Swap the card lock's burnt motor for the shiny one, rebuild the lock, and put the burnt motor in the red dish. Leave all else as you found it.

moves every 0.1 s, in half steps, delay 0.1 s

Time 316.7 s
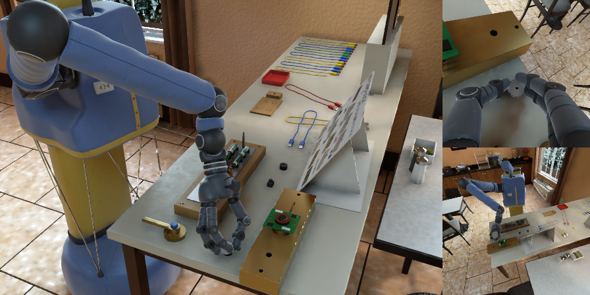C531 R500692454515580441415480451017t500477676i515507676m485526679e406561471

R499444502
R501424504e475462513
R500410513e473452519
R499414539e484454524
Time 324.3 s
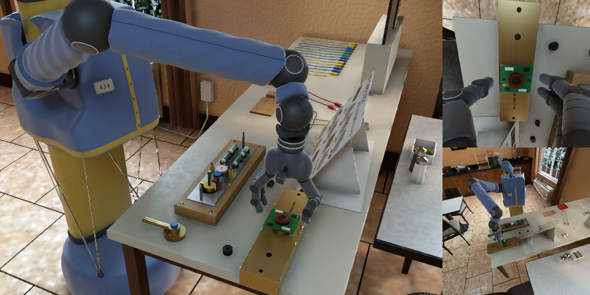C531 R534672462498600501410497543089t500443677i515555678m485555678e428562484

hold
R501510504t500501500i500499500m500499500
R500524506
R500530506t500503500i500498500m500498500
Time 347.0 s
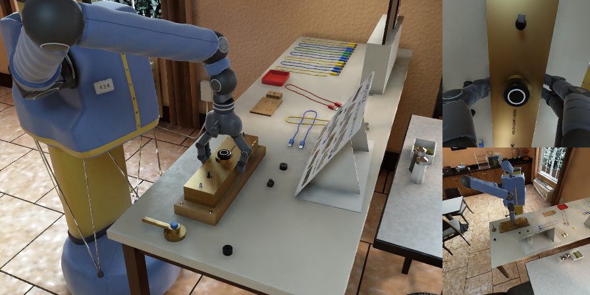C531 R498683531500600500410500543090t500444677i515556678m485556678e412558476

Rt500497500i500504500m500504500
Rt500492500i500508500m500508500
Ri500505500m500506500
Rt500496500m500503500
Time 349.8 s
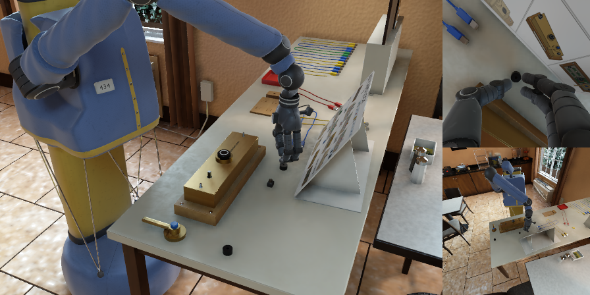C531 R547688549499600500531500405016t500481674i515519676m485519676e450547524

R498500501501500498500e502506494
hold
R499498502500500500500
R499500504t500501500i500499500
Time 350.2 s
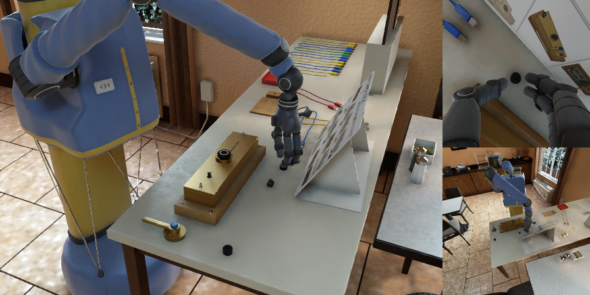C531 R547689549500600500532500405032t500472677i515526678m485527678e450547524

R500512506m500499500
R500526506
R500528506
R499520504
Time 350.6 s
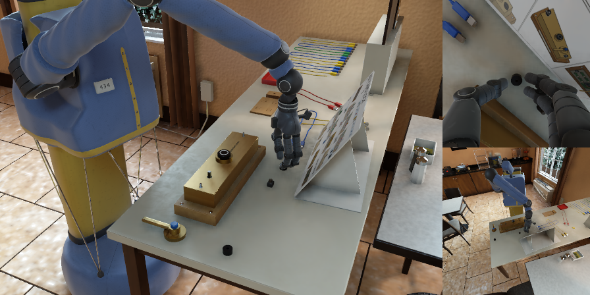C531 R547692549500600500532500405030t500473677i515526678m485526678e452549524

R499510504
hold
R499498502
Rt500504500i500496500m500496500
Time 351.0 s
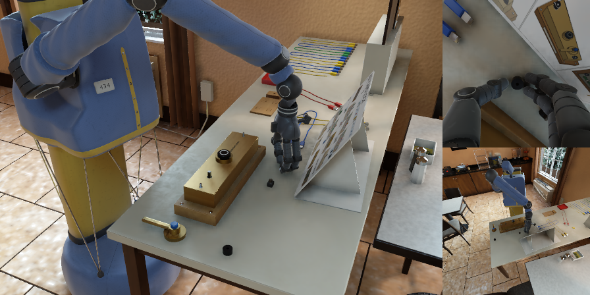C531 R547695550500600500532500405030t500473676i515525678m485526678e453551523

Rt500505500i500495500m500495500
Ri500495500m500495500
Rt500505500i500495500m500495500
Rt500505500i500495500m500495500
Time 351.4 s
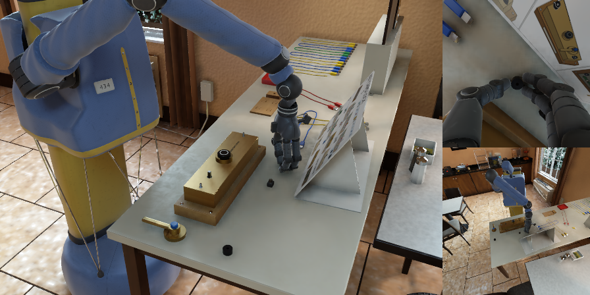C531 R547695550500600500532500405020t500478676i515521678m485521678e453551523

Rt500505500i500495500m500495500
Rt500499500i500498500m500500499
Rt500505498i500496499m500496499
Rt500511496i500493497m500492497
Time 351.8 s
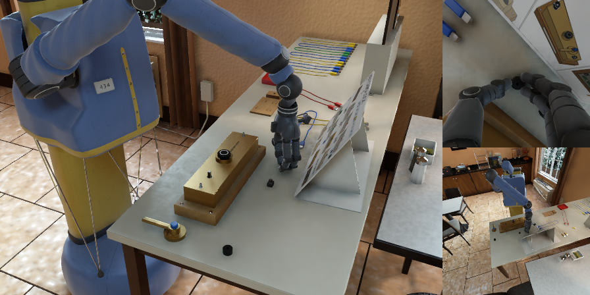C531 R547695550500600500532500405016t500479677i515518679m485519678e453551523

Rt500516494i500490496m500489496
Rt500514494i500490496
Rt500514494i500489496m500488496
hold
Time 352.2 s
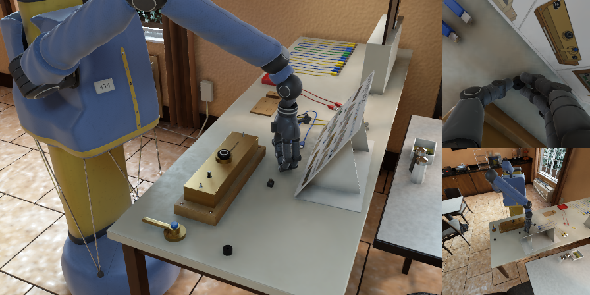C531 R547696550500600500532500405012t500482676i515517678m485518678e453551523

Rt500513495
hold
R499494502
R499480502500498500500
R499460502500496500500
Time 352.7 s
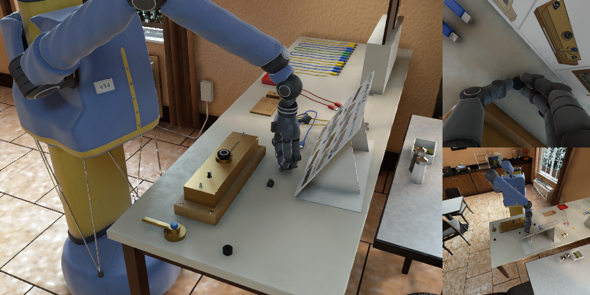C531 R547695549500600500532500405012t500482676i515517678m485518678e453551523

R499436502500490500500
R499418504500482500500
R494404505500474500500
R483404509499470502500
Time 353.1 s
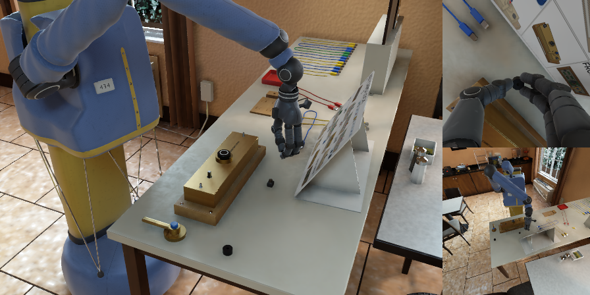C531 R546680550500600500541500409012t500482676i515517678m485518678e448543526

R454424520499468502500
R426452532500468500500
R409476537500470500500
R405492538501472502500
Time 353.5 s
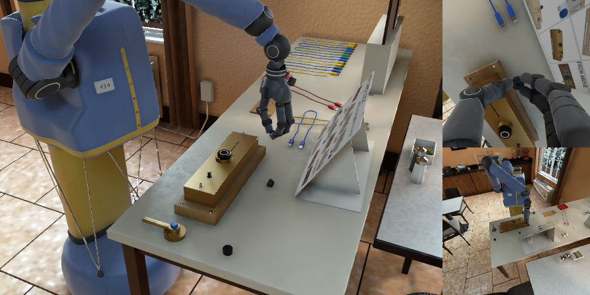C531 R535666554501600499562499421012t500482676i515517678m485518678e436529530

R407500539501474502500
R416500537501476502500
R434504530501482502500
R456510520501486502500
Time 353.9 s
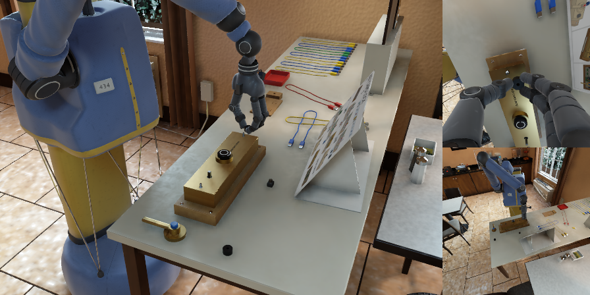C531 R516666562501600499576499435012t500482676i515517678m485518678e425522528

R481508509
R494502505
hold
hold
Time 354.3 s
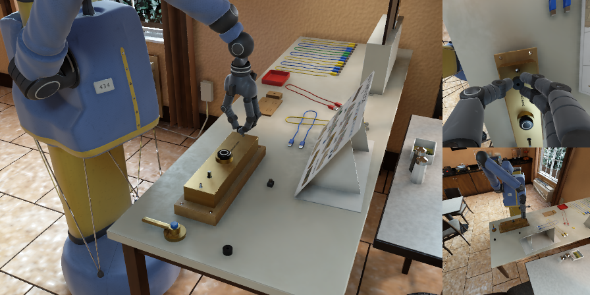C531 R512668563500600500578500438012t500482676i515517678m485518678e423521527

R507502512
R513508521e520506517
R513510521e522508517
R509510517e517508507
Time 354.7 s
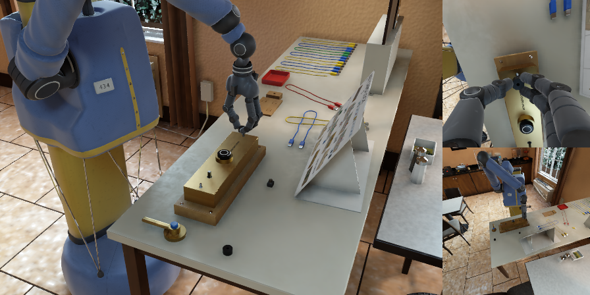C531 R513669566499600500578501438012t500482676i515517678m485518678e425521529

R503508509e513510500
R501506504e507508496
R499504502e507506496
R499506502e507506496
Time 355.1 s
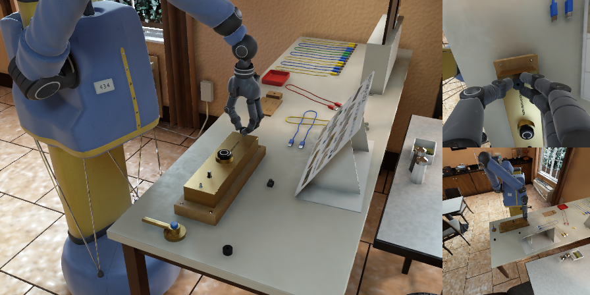C531 R514671567500600500578500438012t500482676i515517678m485518678e427522530

R499510502e509508497
R499512504498506499500e510512495
R501506504498542499500e510518480
R501500504500582500500
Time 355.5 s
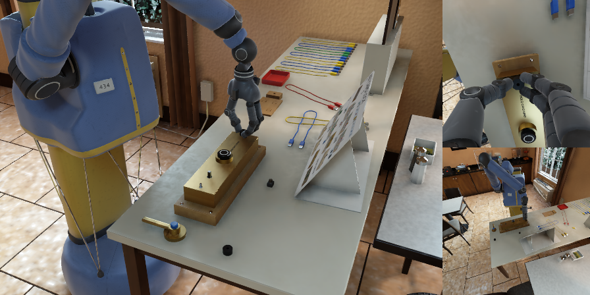C531 R514674567500600499575500433012t500482676i515517678m485518678e428524529

R501500504501600498500
R503500503498604499500e512530462
R501498502500602500500
R503498505500602500500
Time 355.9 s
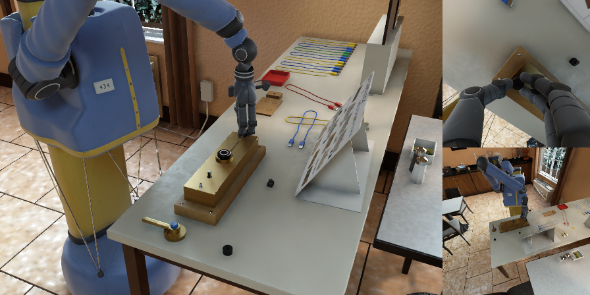C531 R515674567500600500511500401012t500482676i515516678m485517678e430529521

R501500502500604500500e512534466
R501498502500600500500
R501498502498600499500
R501500502500600500500
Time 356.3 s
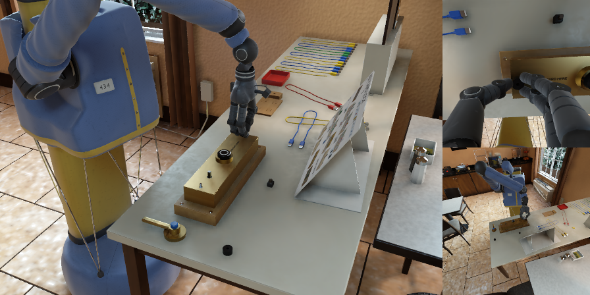C531 R515674567500600500447500415012t500482676i515516678m485517678e432536514

R501498502500598500500e513532472
R501498502500596500500
R499498502498598499500
R499498502498598499500e509532476
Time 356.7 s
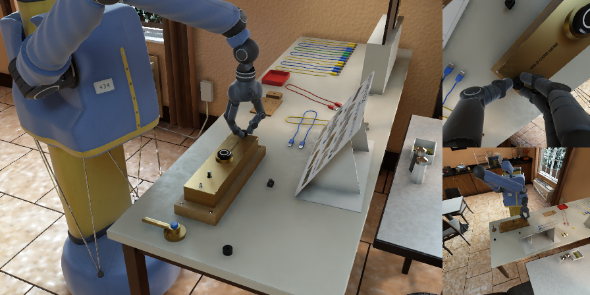C531 R516674567500600500402500482012t500482676i515516678m485517678e434542507

R499498502500598500500
R499498502500598500500e509532478
R499498502500598500500
R499498504500600500500
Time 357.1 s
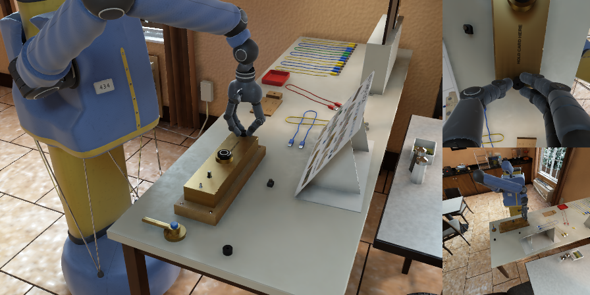C531 R515674566500600500415500553012t500482676i515516678m485517678e435549501

R499498502500600500500e510530482
R499498504498598499500
R499498504498598499500
R499498504500600500500e510532482
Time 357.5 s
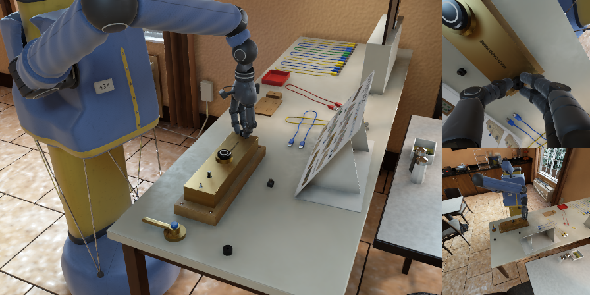C531 R515674566500600500474500596012t500482676i515516678m485517678e436555497

R499498504500600500500
R499498504500598500500
R499498504500598500500e508526488
R499498504498598499500
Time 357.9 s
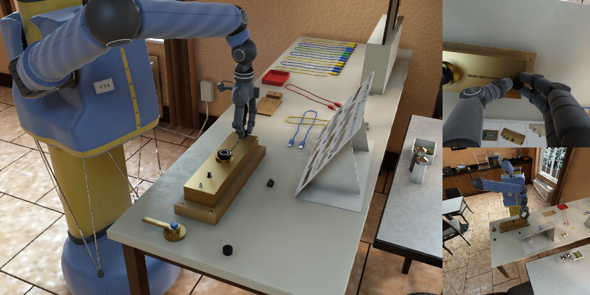C531 R514674566500600500546500589012t500482676i515516678m485517678e438562493

R498498506498598499500
R500498506500596500500e507528490
R501498504500592500500
R501498504500590500500
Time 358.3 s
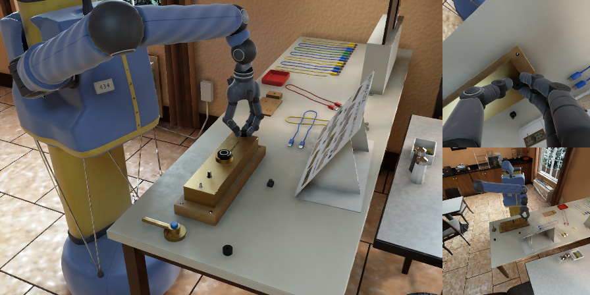C531 R514674566500600500590500544012t500482676i515516678m485517678e439566491

R500498506500588500500e499496502
R501498504500562500500e494472513
hold
R499498502500506500500
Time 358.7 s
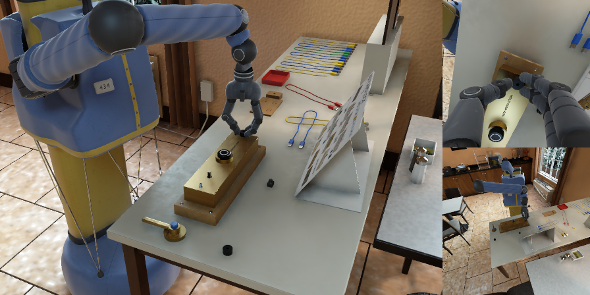C531 R514674567500600500599500484012t500482676i515516678m485517678e440566492

R499498502
hold
Rt500513495i500492497m500490496
R501498502500498500500t500506498i500496499m500495499e499494504
Rt500499500i500501500m500501500e496484507
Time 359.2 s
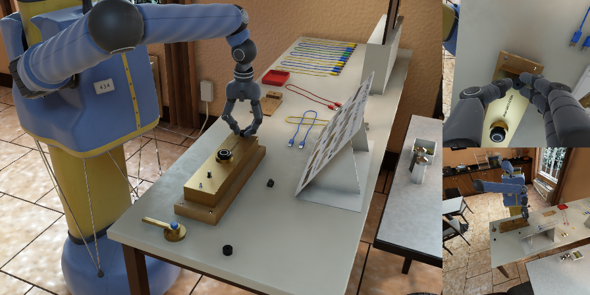C531 R514674567500600500599500483012t500482676i515516678m485517678e439565492

R501498502500496500500t500498500i500502500m500502500e495478511
R499498502500490500500t500498500i500503500m500503500e493476510
R499498502500462500500t500497500i500504500m500504500e493478510
R500498500500428500500t500493500i500509500m500508500
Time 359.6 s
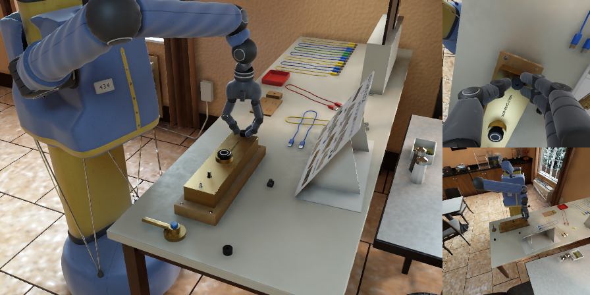C531 R514674567500600500599500488017t500479677i515518678m485519678e438560494

R500498500500408500500t500494500m500506500e492476512
R500498500500400500500i500505500
R501498502500402500500e493474517
R501500502500408500500
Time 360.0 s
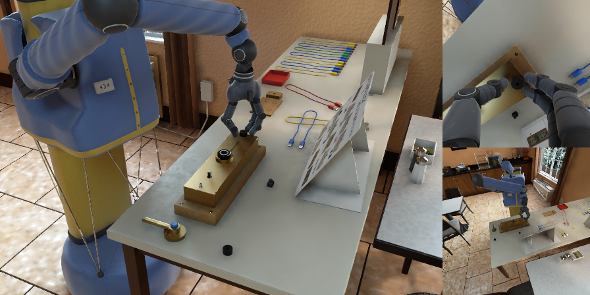C531 R514674566500600500587500549030t500473677i515526678m485526678e436555497

R501498502500414500500
R500498500500414500500
R501498502500408500500
R501496502500404500500
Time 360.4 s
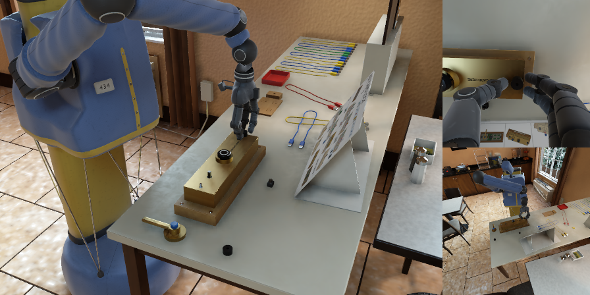C531 R515674566500600500538500593031t500472677i515526678m485526678e435550500

R501498502500402500500
R501498502500404500500
R501498504500402500500e497472524
R501498504499402502500
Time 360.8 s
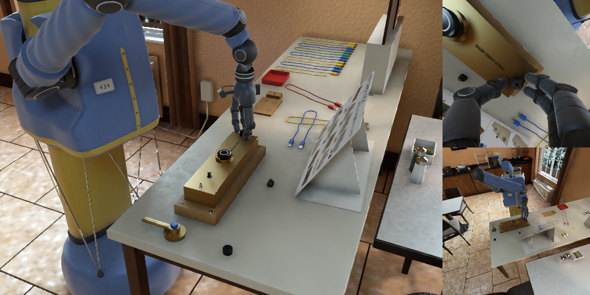C531 R515674566500600500466500594031t500472677i515526678m485526678e434546504

R501498504500402500500
R501498502500402500500e492474525
R499498502500402500500
R501496504500402500500e495472532
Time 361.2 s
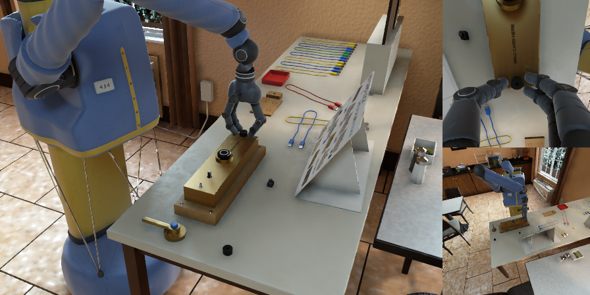C531 R515674566500600500412500547031t500472677i515526678m485526678e433539510

R501498504500400500500
R501496504500398500500e494472534
R499498504502398501500
R499498504502396501500e493472536
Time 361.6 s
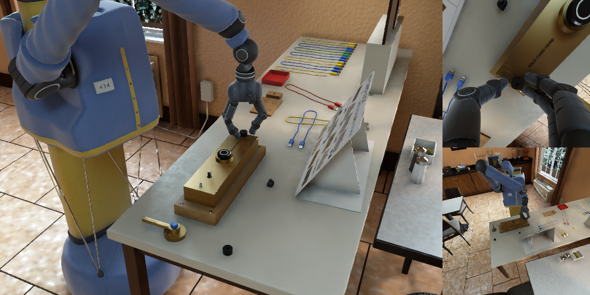C531 R515674567500600499403500474031t500472677i515526678m485526678e431532518

R499498504500398500500
R499496504500398500500
R497498503500398500500e495476538
R497498503502398501500
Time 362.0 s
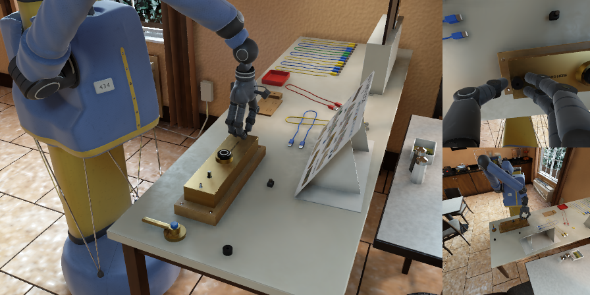C531 R515674567500600499450499414031t500472677i515526678m485526678e430526526

R498498501502398501500t500506500i500495500m500495500e494478540
R498498501500398500500
R499498504500398500500t500506500m500495500
R499498502500398500500t500506500i500495500m500495500
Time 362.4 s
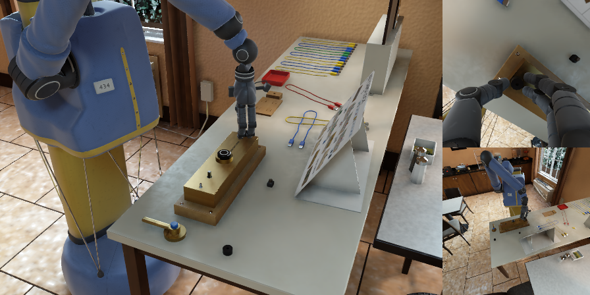C531 R515674567500600500525500403024t500476677i515523678m485523678e428520536

R498498499502400501500t500506500i500495500m500495500e499482546
R499496502502428501500t500501500i500495500m500495500
R499498502500472500500i500495500m500499500
R500498500500498500500t500504498i500499499m500498499
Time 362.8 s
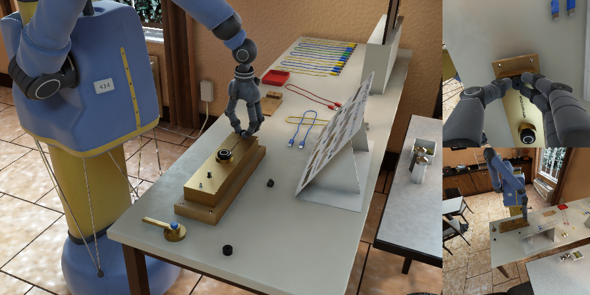C531 R514674567499600500580500440015t500480678i515518678m485518679e427516545

R499498502500510500500t500508497i500498498m500496498
R501498502500540500500t500510497i500497498m500495498
R501498502498576499500
R501498502498596499500i500496499m500494498
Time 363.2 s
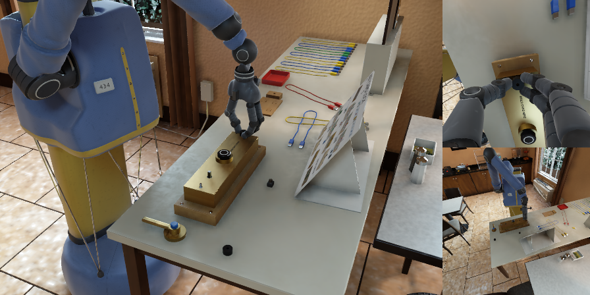C531 R514674567499600500573500431014t500481677i515517677m485518678e427517543

R501496502499602498500t500509497e506524452
R501498502498604499500i500495499m500493498
R501498502500604500500t500510496e510528455
R502498501500604500500i500494498
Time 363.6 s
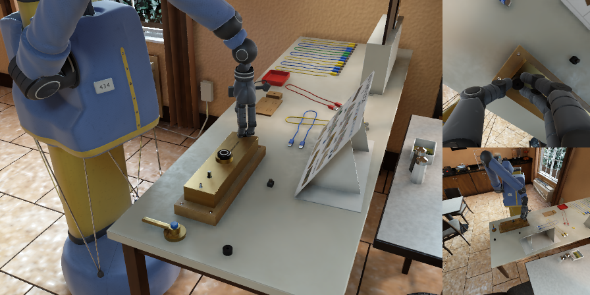C531 R515674567500600500507500400013t500482677i515517678m485518678e429522533

R500496500498604499500
R500498500498604499500i500495498e510530459
R499498502498602499500
R499496502500602500500
